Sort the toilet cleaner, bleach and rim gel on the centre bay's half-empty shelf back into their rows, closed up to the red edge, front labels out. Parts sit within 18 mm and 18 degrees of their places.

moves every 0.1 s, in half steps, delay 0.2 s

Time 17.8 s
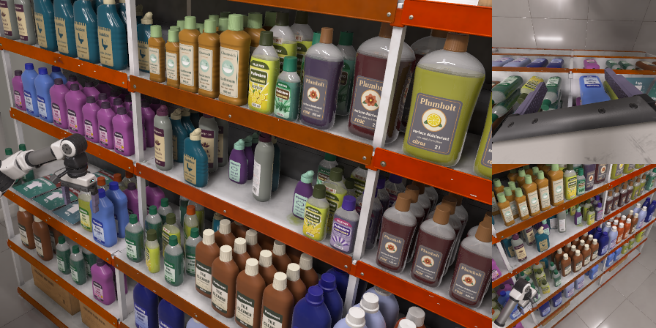C526 R365714596500600499408500539110e288699617

hold
B500499500
B500497499
B499493498
B499489496
B498485495
B498481494
B498478494
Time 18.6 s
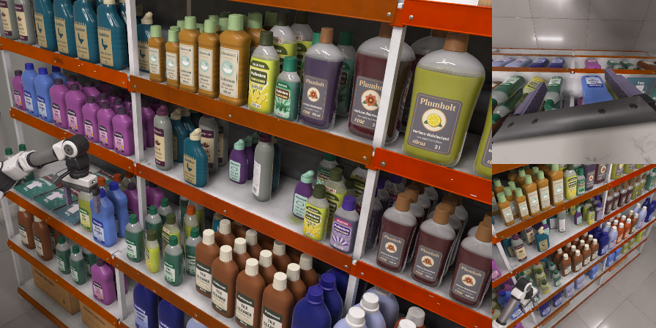C526 R370714593500600499408500540110e293699615

B498475492
B497472491
B497469490
B497466490
B496464489
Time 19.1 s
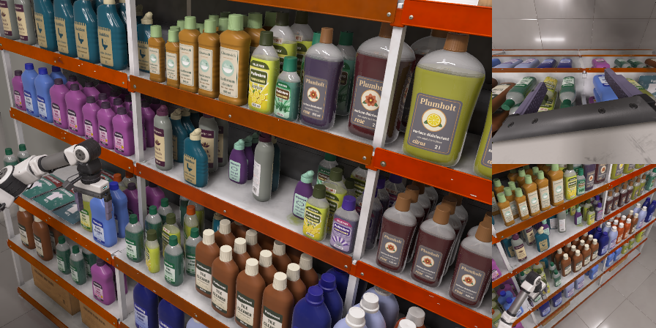C526 R382714584500600499409500542110e308699607

B496461488
B496459487
B496458487
B495456487
B495455486
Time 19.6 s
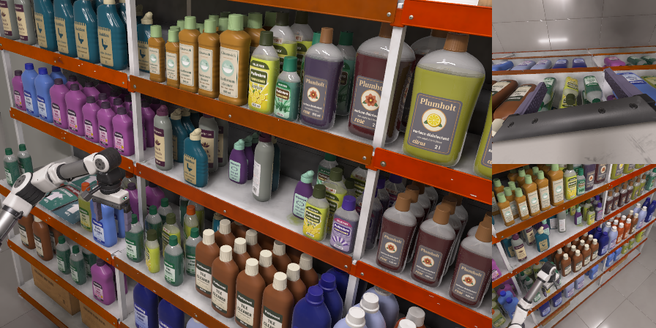C526 R404714568500600499411500546110e331699593

B495454485
B495454485
B495453486
B495453486
B495453485
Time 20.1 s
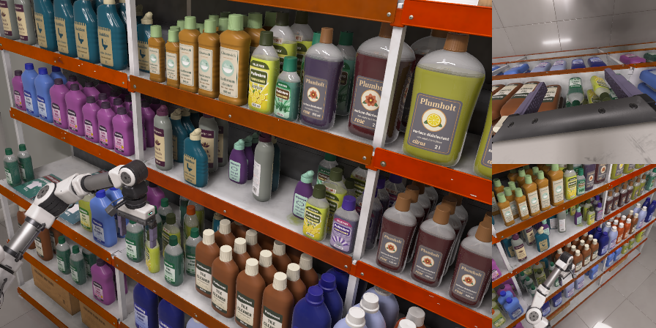C526 R428714547500600499414500550110e357699576

B495454485
B495455486
B495456487
B496457487
B496459487
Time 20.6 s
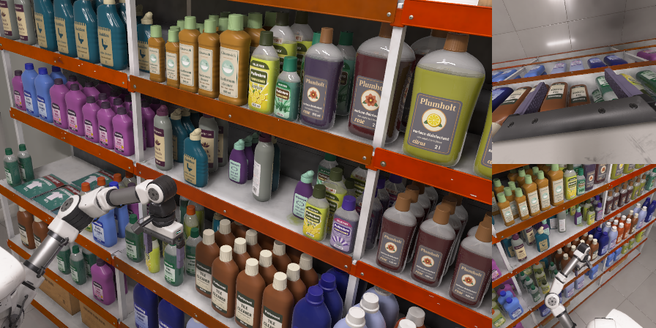C526 R451714525500600499416500555110e381699558

B496461488
B496464489
B497466489
B497469490
B497471491
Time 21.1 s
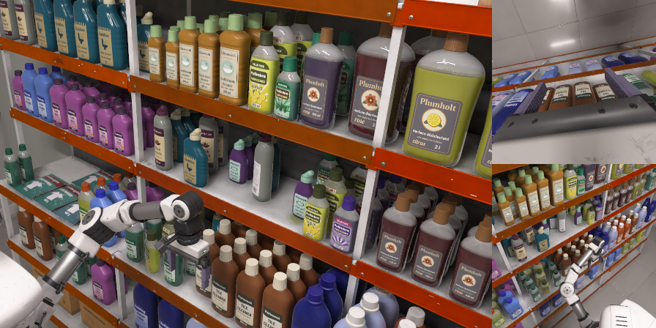C526 R470714505500600499419500558110e401699542

B497475492
B498478493
B498482495
B499485496
B499488496
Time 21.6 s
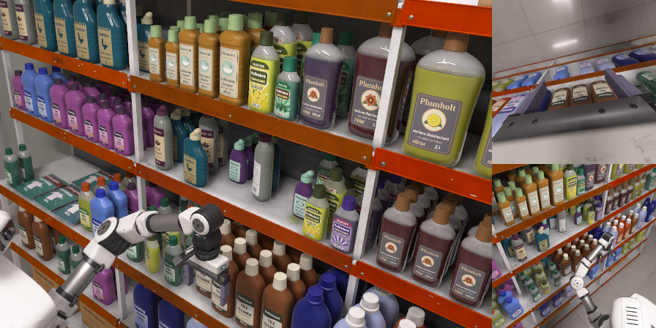C526 R483714491500600499421500561110e414699531

B499492497
hold
hold
hold
hold
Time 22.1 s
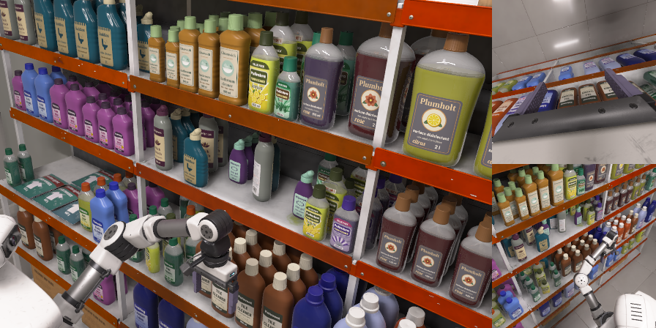C526 R486714487500600499421500562110e417699528

hold
R500496500
R500488500e500488500
R500474500e500474500
R500462500e500462500
R500452500e502456498
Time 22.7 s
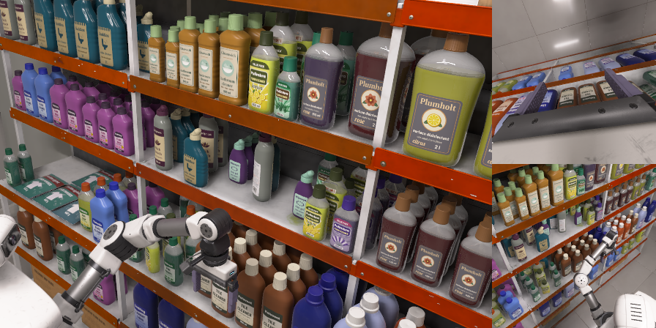C526 R486713487500600499421500562110e417696528

R500446500e501452496
R500450500e500452498
R500454500e500454498
R500460500e500458500
R500458500e500460500
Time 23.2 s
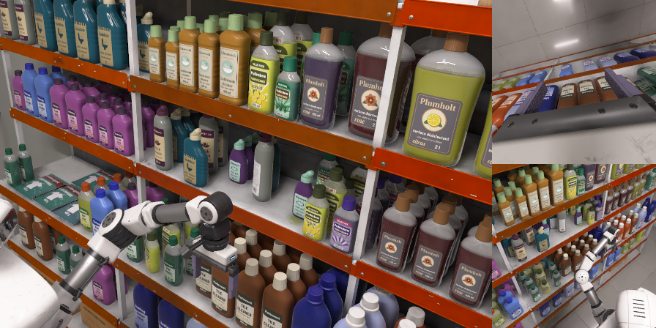C526 R486700487500600499421500562110e417684527

R500460500e500460502
R500460500e500458502
R500460500e500456502
R500456500e500454500
R500454500e500454500
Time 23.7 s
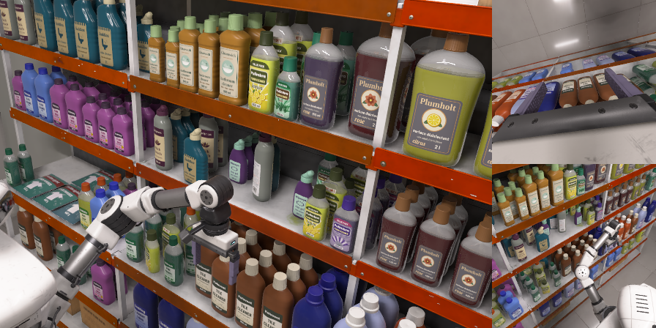C526 R486689487500600499421500562110e417673527

R500454500e500454498
R500458500e500458500
R500460500e500458500
R500464500e500460502
R500472500e499466506
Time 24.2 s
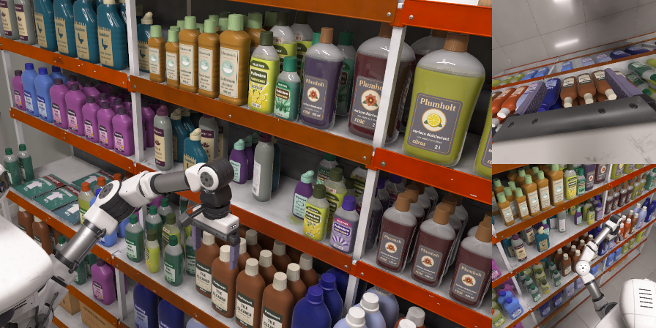C526 R486677487500600499421500562110e417662527

R500486500e499480504
hold
hold
hold
hold
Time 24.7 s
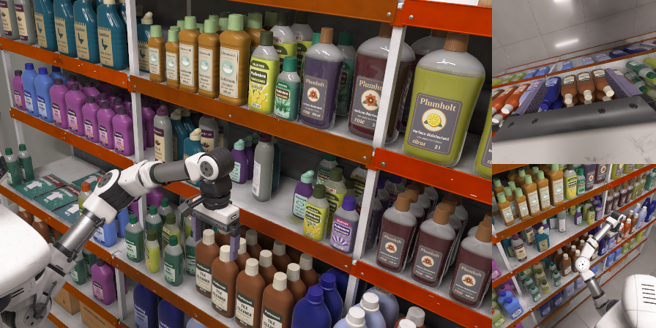C526 R486673487500600499421500562110e417657528

R505502495497494495500
R512506487492488490500
R521508481488482484500
R526508478485478479500
R530506477482474475500e500530527
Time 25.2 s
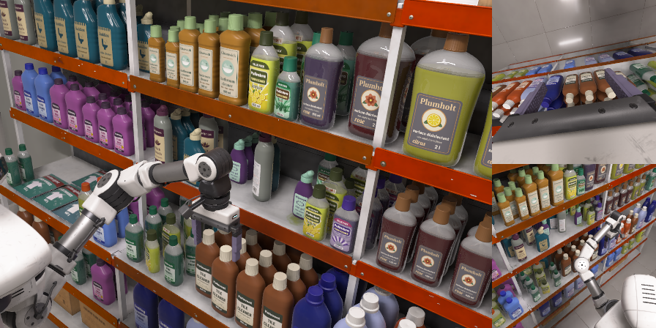C526 R489674484508599494416511553110e416658530

R530504479480474476500e504538528
R533502483480474476500e497530525
R532498487482474475500e497530523
R532492489482474475500e505538522
R533492493480474476500
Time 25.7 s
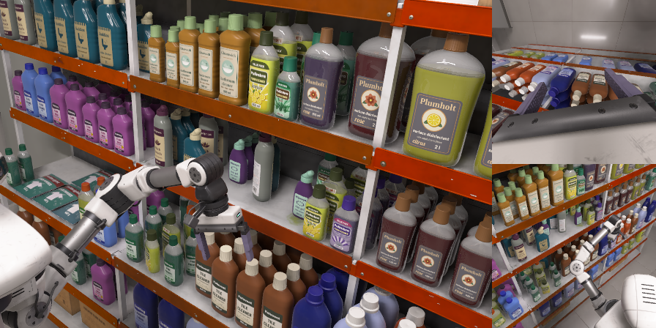C526 R497675480533593483411536529110e415665536

R532490495480474476500
R529486500483474477500e494526518
R527482502483474477500e503534516
R530484506482474475500e499532516
R526480509482474475500e487518517
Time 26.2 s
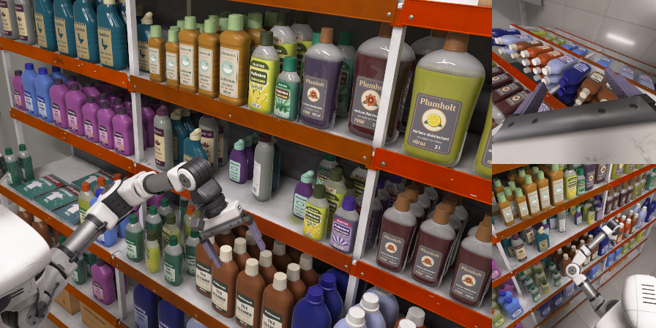C526 R504672479553582479417555503110e415673541

R523478513482474475500e481510516
R522476518482474475500e481510516
R521476520482474475500e481512516
R517474523482474475500
R514472526482474475500
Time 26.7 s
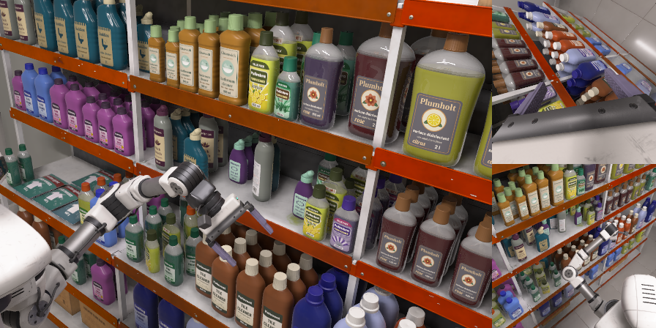C526 R511666484576563483435571472110e411677545

R511470530483474477500
R507470533483474477500
R504470536482474475500
R502472538482474475500
R499472541482474475500
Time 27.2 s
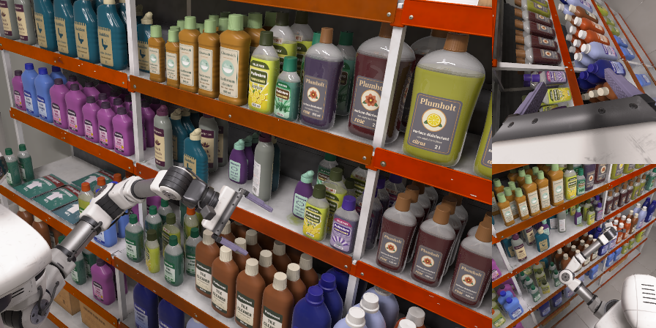C526 R513658492590543495461576448110e405679549

R495472542482474475500
R491472545483474477500
R488472548483474477500
R482474551482474475500
R478476550482474475500
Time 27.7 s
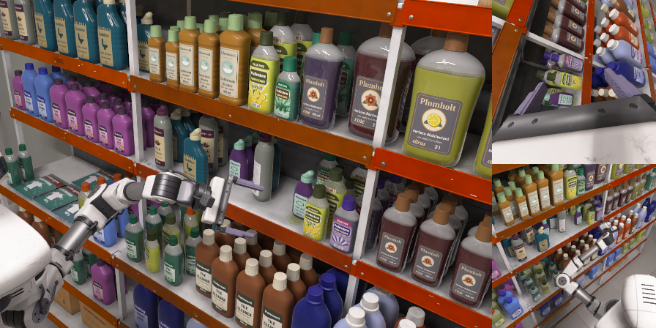C526 R511651502596525510488572431110e399682552

R476476552483474477500e475506509
R472476553483472477500e475504509
R467480554482472475500e479510509
R464482553482474475500
R460484554483474477500
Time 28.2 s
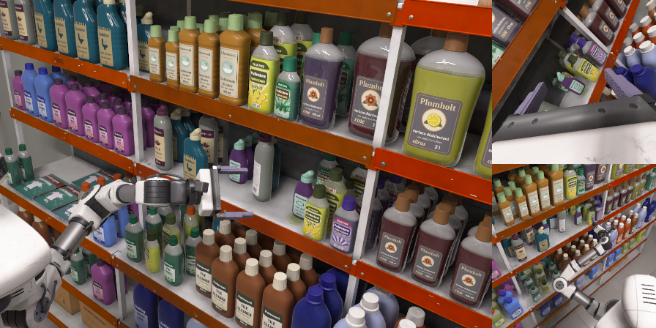C526 R504645517594506533524557421110e393685555

R456486554483474477500
R453490555482474475500
R451492556482472475500
R446494554483472477500
R443496551483474477500
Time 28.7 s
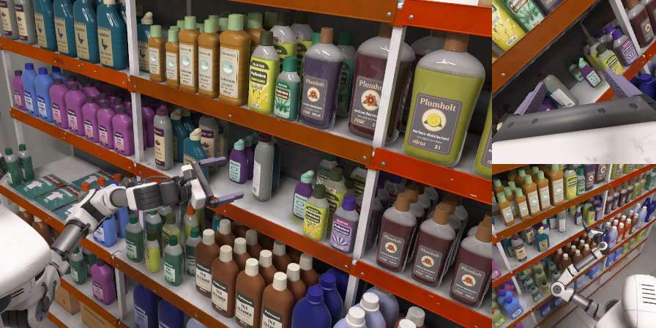C526 R492642532584494554553536423110e389690557

R440500552482474475500e475508505
R439504550482474475500e456484503
R434508547483472477500e439464501
R434510545483474479500e434460498
R444510536486478481500e443460494
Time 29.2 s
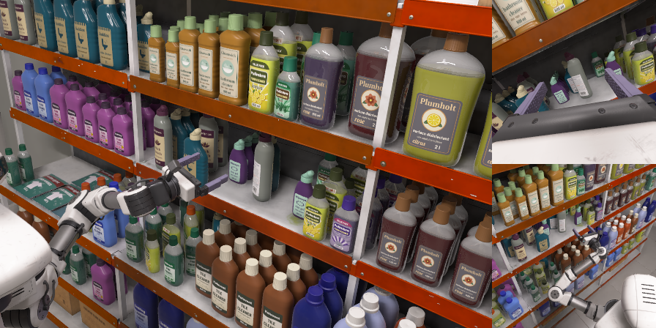C526 R476643545566488574575511434110e379689559

R461508527489484486500e458466493
R480504512492492493500e476478495
R493502506
hold
hold
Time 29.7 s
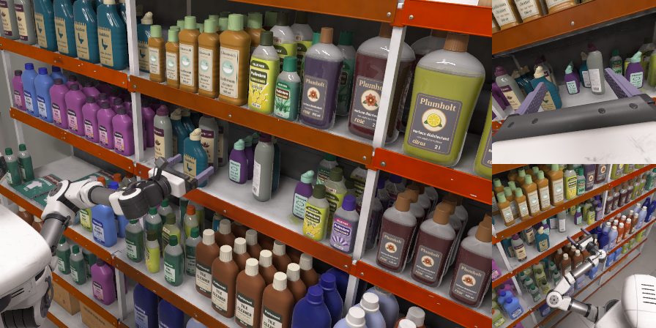C526 R468644550558488580581500441110e370683558

R498500509e487496499
R494502520e467490497
R488510541498502502500e448500497
R482522559497502503500e441524502
R478538576495504505500e436548506
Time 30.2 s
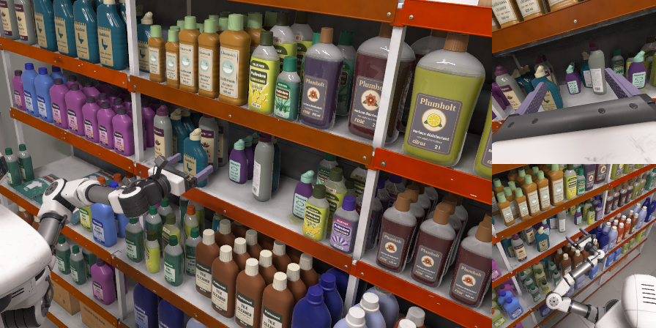C526 R467646555559489580581500441110e364682557

R475552585493504506500
R474562589489504506500
R474568587490504508500
R474566587490504508500
R474560587490504508500
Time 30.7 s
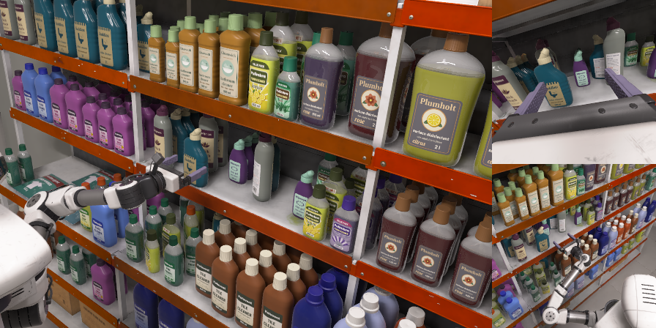C526 R461659575562497579579500438110e348697558

R476546581493504506500e454536487
R478530570495502503500e465524489
R484516548498502502500
R490506531
hold
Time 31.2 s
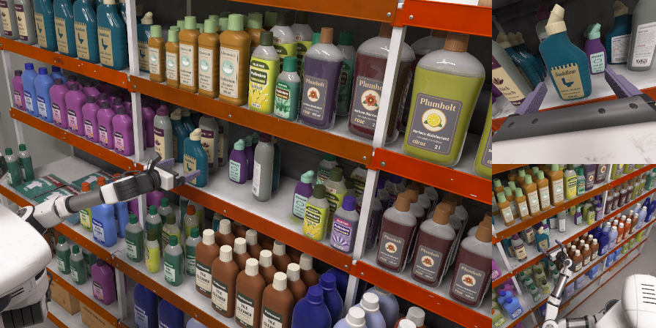C526 R455669595564505577577500436110e338707556

R499500504
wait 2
R505500505498500500500
R513498514
R524498528500502500500
R531500538
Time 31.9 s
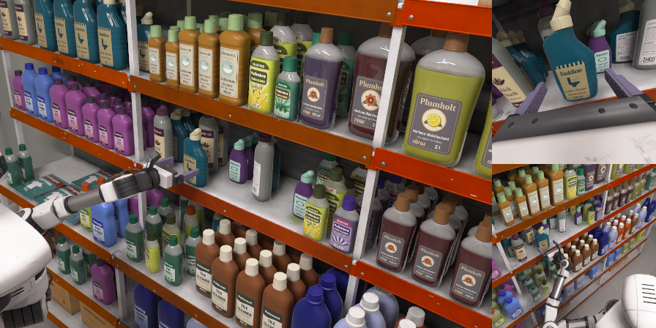C526 R456669597564505577577500436110e338707556

R534500544500502500500
R535500541
R527500531
R517500521500500500482e513492503
R511498512e504490501
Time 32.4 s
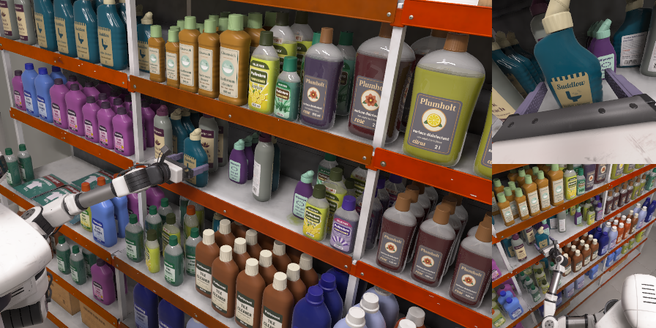C526 R464669606565505576576500435110e346707558

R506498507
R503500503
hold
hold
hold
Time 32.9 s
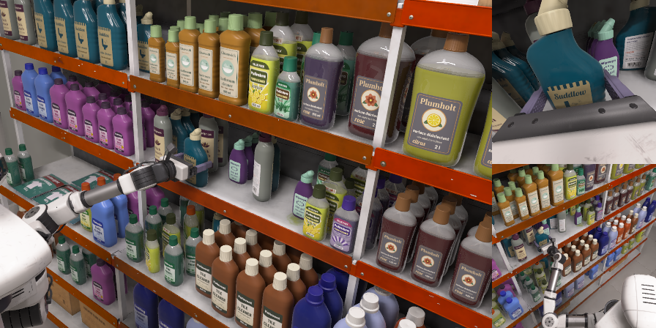C526 R466669609565505576576500435094e347706559

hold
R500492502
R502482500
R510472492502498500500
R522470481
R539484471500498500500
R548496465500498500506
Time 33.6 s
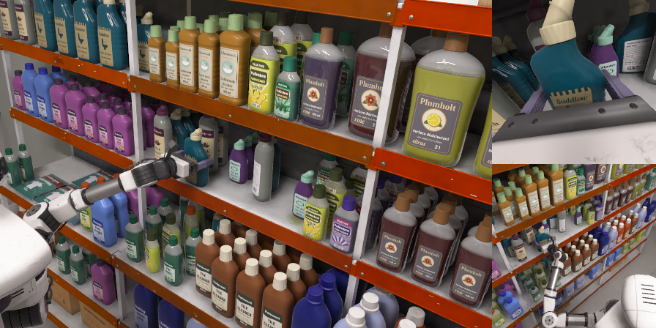C526 R468664607564505576576500436096e350703559

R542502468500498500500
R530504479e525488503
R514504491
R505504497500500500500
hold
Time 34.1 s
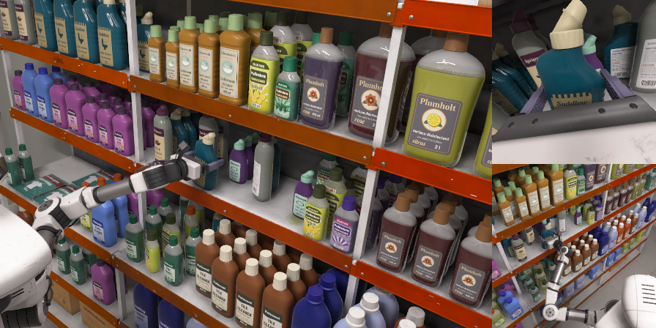C526 R476663602563505577577500437095e357700560

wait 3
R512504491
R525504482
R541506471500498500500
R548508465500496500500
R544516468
